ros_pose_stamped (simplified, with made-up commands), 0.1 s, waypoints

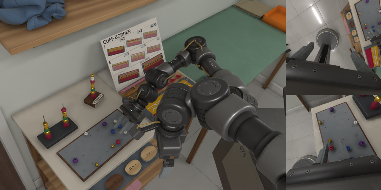R 467 -391 94, 58 41 -71, 58 -82 0, 30. L 383 -56 446, 0 0 -100, 0 -100 0, 110. Base. Camera 536 291 1060, -15 -67 -73, -99 9 12
right_pose: {position: {x: 0.4669, y: -0.3905, z: 0.0940}, orientation: {x: -0.880, y: -0.280, z: -0.365, w: 0.116}}
right_gripper: {position: 0.0302}
left_pose: {position: {x: 0.3826, y: -0.0562, z: 0.4461}, orientation: {x: -1.000, y: 0.000, z: 0.000, w: 0.001}}
left_gripper: {position: 0.1100}
base: {forward: 0.0000, left: 0.0000, turn_left: 0.000}

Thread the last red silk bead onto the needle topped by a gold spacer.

right_pose: {position: {x: 0.4688, y: -0.3706, z: 0.0640}, orientation: {x: -0.879, y: -0.284, z: -0.365, w: 0.117}}
left_pose: {position: {x: 0.3828, y: -0.0555, z: 0.4460}, orientation: {x: -1.000, y: 0.000, z: 0.000, w: 0.000}}
base: {forward: 0.0002, left: -0.0001, turn_left: 0.000}
